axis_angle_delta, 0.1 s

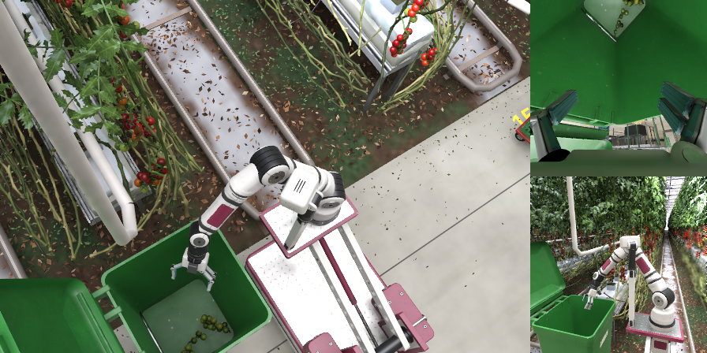R 316 579 877, -35 36 -86, -73 -69 0, 120. Camera -24 703 2789, 26 -28 -92, -54 -83 10

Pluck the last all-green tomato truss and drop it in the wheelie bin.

position: 1.7 -2.0 4.3; rotation: 0.76 0.65 0.00 1.1
